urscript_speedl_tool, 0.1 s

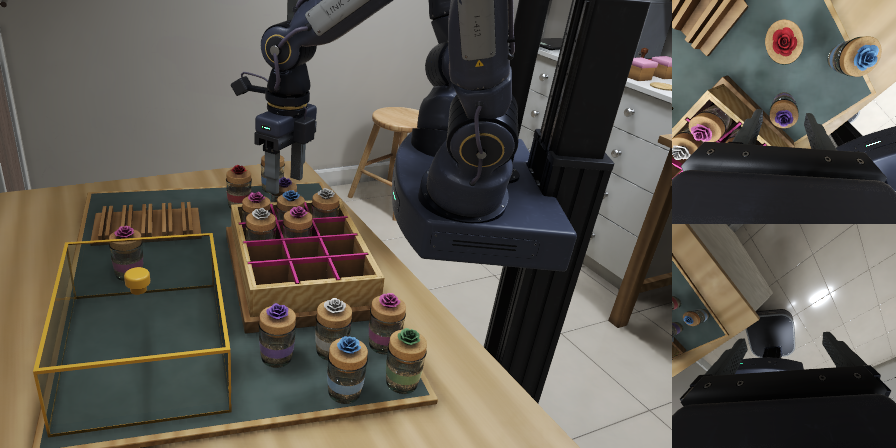R -67 261 1329, 0 100 0, 6 0 100, 110. L -56 436 934, 0 100 0, 51 0 86, 60. Base. Camera 1384, 3 48 87, 100 -7 0

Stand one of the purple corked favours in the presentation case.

speedl(in_tool([0.000, 0.000, 0.000, 0.00, 0.00, 0.00]), a=5) # right
rq_move(0) # right
speedl(in_tool([-0.001, 0.002, 0.042, 0.00, 0.00, 0.00]), a=5) # left
rq_move(159) # left
set_base([0.000, 0.000, 0.00])
